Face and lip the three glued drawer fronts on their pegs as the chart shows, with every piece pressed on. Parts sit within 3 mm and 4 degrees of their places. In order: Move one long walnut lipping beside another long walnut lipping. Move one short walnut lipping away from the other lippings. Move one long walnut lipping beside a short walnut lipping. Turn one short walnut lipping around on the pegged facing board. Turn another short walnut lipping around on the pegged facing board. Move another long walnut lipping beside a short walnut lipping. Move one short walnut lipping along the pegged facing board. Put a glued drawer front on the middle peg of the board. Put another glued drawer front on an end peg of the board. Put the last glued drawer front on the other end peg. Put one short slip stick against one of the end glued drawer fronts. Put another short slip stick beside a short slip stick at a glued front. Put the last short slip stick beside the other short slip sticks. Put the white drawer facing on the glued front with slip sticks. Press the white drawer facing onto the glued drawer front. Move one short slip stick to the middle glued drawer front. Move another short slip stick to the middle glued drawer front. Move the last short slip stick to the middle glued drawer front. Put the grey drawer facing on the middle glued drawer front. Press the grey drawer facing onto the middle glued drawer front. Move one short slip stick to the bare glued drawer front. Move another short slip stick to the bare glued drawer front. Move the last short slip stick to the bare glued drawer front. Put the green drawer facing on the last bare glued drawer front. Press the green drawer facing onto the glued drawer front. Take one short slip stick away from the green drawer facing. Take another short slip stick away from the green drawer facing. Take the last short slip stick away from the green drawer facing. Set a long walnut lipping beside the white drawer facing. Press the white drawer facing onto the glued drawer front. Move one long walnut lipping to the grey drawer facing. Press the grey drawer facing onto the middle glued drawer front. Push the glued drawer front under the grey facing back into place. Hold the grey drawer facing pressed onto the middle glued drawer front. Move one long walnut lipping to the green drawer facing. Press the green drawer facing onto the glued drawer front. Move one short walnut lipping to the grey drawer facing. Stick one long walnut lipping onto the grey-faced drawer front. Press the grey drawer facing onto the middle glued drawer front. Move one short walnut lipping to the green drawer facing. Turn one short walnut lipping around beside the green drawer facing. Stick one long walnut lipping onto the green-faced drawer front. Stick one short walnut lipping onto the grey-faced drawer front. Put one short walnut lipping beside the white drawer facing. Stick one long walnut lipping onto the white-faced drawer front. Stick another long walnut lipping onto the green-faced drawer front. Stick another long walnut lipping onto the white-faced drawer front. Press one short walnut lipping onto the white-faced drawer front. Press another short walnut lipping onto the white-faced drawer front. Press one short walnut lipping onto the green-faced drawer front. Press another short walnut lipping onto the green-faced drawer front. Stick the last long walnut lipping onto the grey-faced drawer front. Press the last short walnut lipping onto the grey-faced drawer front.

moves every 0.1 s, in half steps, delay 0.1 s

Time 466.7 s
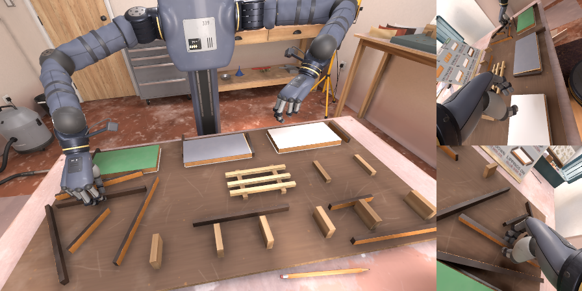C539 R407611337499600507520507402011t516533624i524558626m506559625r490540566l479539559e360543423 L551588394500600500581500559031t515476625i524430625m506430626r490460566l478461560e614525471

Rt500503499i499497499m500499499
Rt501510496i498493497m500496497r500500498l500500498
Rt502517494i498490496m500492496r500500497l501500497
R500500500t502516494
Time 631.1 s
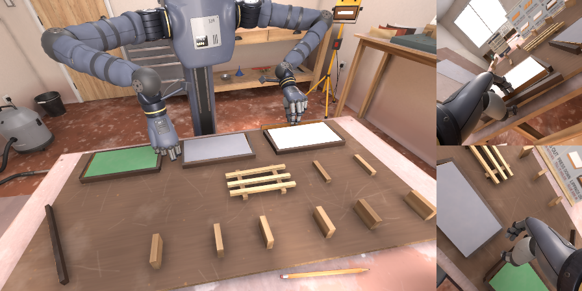C539 R456599371480590538541543419031t515524625i524570625m506570625r490540566l479539559e384527406 L567610420506592461487539591032t514476624i524430625m507430625r490460566l478461559e614541511

L499506494491500500500
L503504488
L505504482497500499500
L506502479
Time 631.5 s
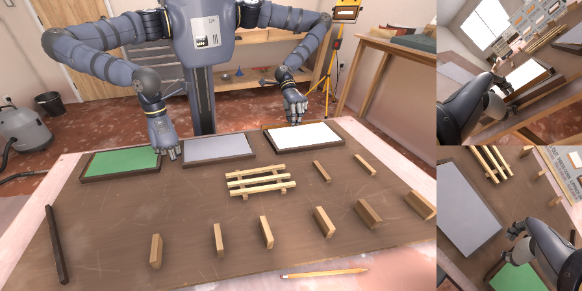C539 R456599371480590538541543419031t515524625i524570625m506570625r490540566l479539559e384527406 L568610417506590458487543589032t514476624i524430625m507430625r490460566l478461559e614542511

L507504479e500490482
L508506476e499492480
L508508476t501494500
L508512476t501490499
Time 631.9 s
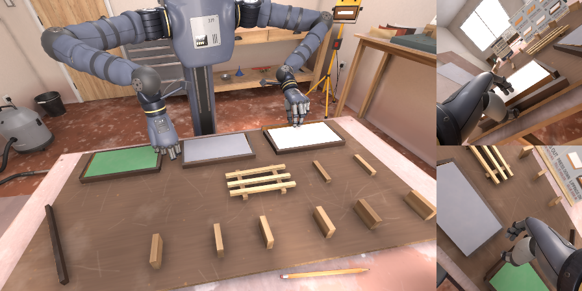C539 R455599372481590538541543419031t515524625i524570625m506570625r490540566l479539559e384527406 L568609414506590458487543589041t514486625i524430625m507430625r490460566l478461559e614541507

L510514475t502486499
Lt502481498
L510516484t503477498
Lt503474497
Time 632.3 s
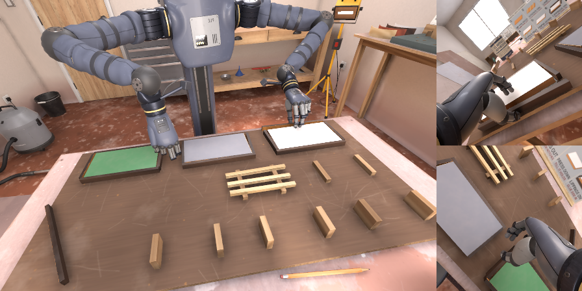C539 R455599372481590538541543419031t515524625i524570625m506570625r490540566l479539559e384527406 L568608413506591459487541590046t514491625i524430625m507430625r490460566l478461559e614541506

Lt503471496
Lt503468496
Lt503466495
Lt504464494
Lt504463492
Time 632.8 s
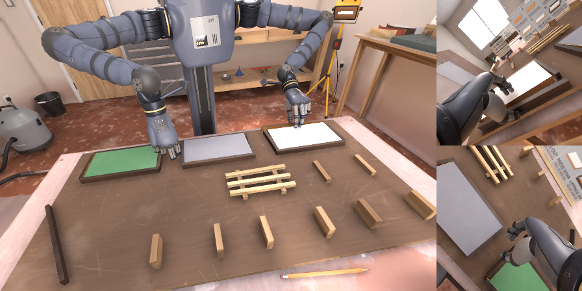C539 R455599372481590538541543419031t515524625i524570625m506570625r490540566l479539559e384527406 L568609413506591460487541590044t514489625i524430625m507430625r490460566l478461559e614540506

Lt504462491
L506512486495500498500t504465490
L501502497t502489497
L500498500497500499500t502492498
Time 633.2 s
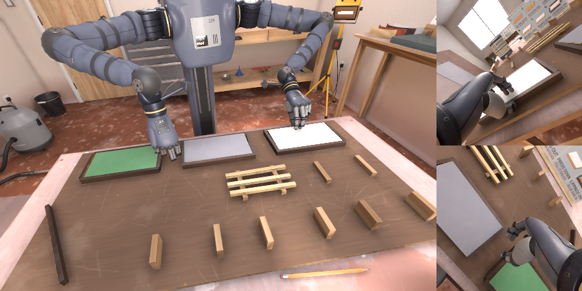C539 R456599372480590538541543419031t515524625i524570625m506570625r490540566l479539559e384527406 L569610413506591459487541590021t515466622i524430625m507430625r490460566l478461559e614541506

L499496503t502495499
L498498505500500500500t502497500
L497498508t501499500
L497498512t501502501
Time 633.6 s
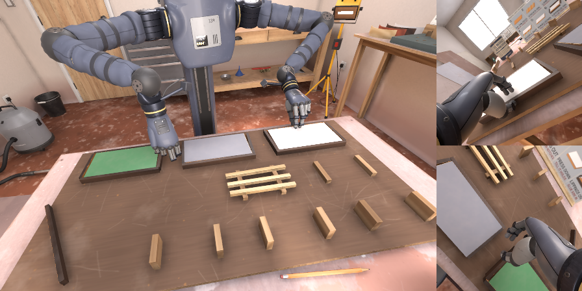C539 R455599371480590538541543419031t515524625i524570625m506570625r490540566l479539559e384527406 L568609413506591459487542590020t516465622i524430625m507430625r490460566l478461559e614541507

L497496512503500501500t499507501
L500492509t499510502
L500486504t498509501
L500480500t499506501
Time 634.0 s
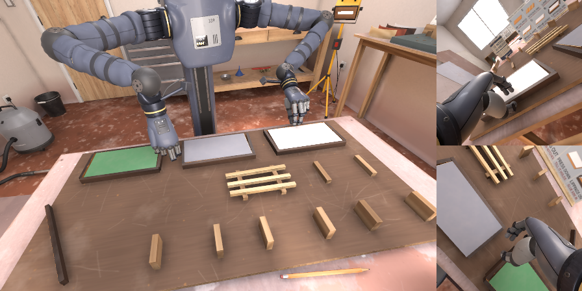C539 R455599371480590538541543419031t515524625i524570625m506570625r490540566l479539559e384527406 L568608416506591460487541590025t516470623i524430625m507430625r490460566l478461559e614540509

L499478498
L500480500
L500482500t500501500
L500490500
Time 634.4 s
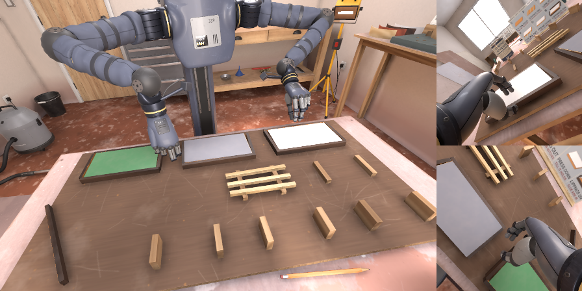C539 R456599371480590538541543419031t515524625i524570625m506570625r490540566l479539559e384527406 L568603416506591460487541590031t515476624i524430625m507430625r490460566l478461559e615538510

L500498500
hold
hold
R518500509496492497500 L508504489507500501500
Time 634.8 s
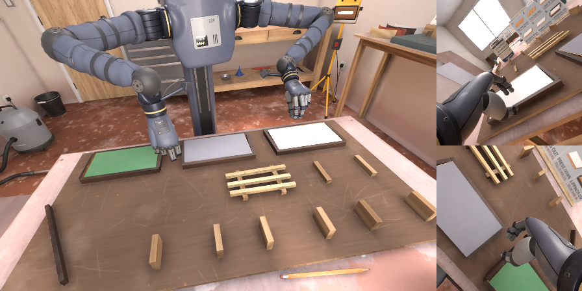C539 R456599371480590538541543419031t515524625i524570625m506570625r490540566l479539559e384527406 L568601416506591460487541590031t515476624i524430625m507430625r490460566l478461559e615537511

R538496519494482496500 L514504478514500502500
R558494527490474494500 L517504472520500504500e500470469
R571494532488468493500 L519504471521500503500
R576494537487466491500 L519504471521500503500
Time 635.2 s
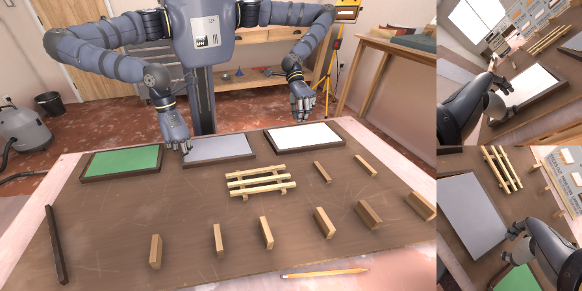C539 R465598376479593530554537424031t515524625i524570625m506570625r490540566l479539559e386527405 L571602411504595470486530594031t515476624i524430625m507430625r490460566l478461559e615534507

R574496537488466490500e531496482 L517504472521500503500
R574496537490466489500e531494482 L517504472521500503500
R576498537489466487500 L516504470521500503500
R573504536491466486500 L517504472521500503500
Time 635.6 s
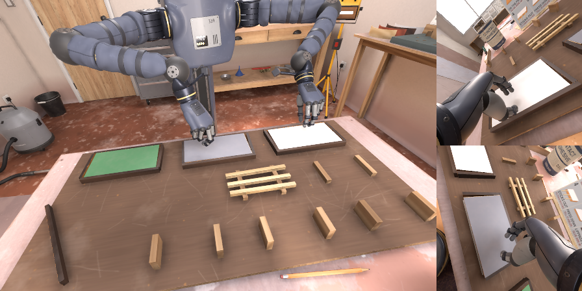C539 R481597383480597516574526438031t515524625i524570625m506570625r490540566l479539559e393527401 L574602406502599486486514598031t515476624i524430625m507430625r490460566l478461559e614528498

R573506536493466486500 L515506472519500502500
R573506536493466486500 L512516479514500502500
R573506536493464486500e540508487 L507522488509500500500
R573506536493464486500e539506488 L505518496
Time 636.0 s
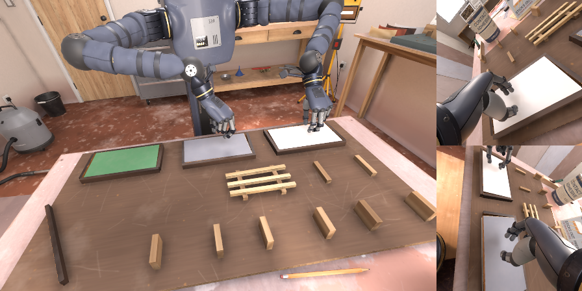C539 R497598391487599506590515459031t515524625i524570625m506570625r490540566l479539559e402530397 L577604401500600499486501599031t515476624i524430625m507430625r490460566l478461559e611524490

R573508536495466485500e546510489
R573512536497466484500
R572512534498466483500
R572516534498466483500
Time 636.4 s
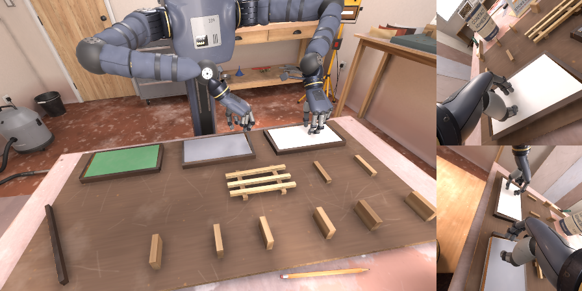C539 R514599398497600500599503484031t515524625i524570625m506570625r490540566l479539559e412533395 L577606401500600500486500599031t515476624i524430625m507430625r490460566l478461559e611524488

R572518534498466483500
R572520534500466482500e556516497
R570520530503468483500e555518500
R557518526503474483500
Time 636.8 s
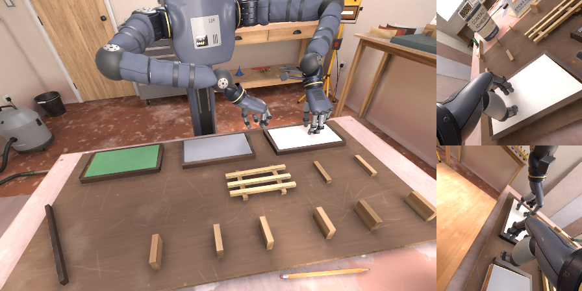C539 R532603406511599502599489513031t515524625i524570625m506570625r490540566l479539559e427539394 L577606401500600500486500599031t515476624i524430625m507430625r490460566l478461559e611524489

R540516518502480481500
R518514509504488480500
R504512503504496480500
R497512499505500478500
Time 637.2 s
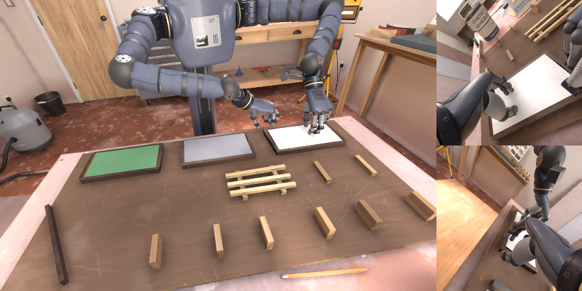C539 R538605409523597506595477522031t515524625i524570625m506570625r490540566l479539559e429545395 L578606401500600500486500599031t515476624i524430625m507430625r490460566l478461559e611524489

R497512499505500478500
R497512499506500479500
R497512499506500479500
R497512499506500479500
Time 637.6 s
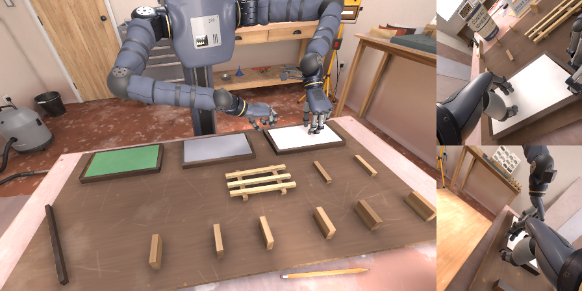C539 R538607409538592509590461521031t515524625i524570625m506570625r490540566l479539559e422554398 L577606401500600500486500599031t515476624i524430625m507430625r490460566l478461559e611524489

R497510499505500482500
R497508499502500490500
hold
hold
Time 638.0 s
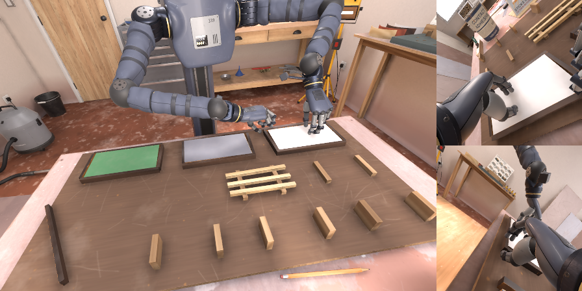C539 R538609409547588511585452520031t515524625i524570625m506570625r490540566l479539559e418565403 L577606401500600500486500599031t515476624i524430625m507430625r490460566l478461559e611524489

hold
L500506500
L500510500
R504502500 L500512500
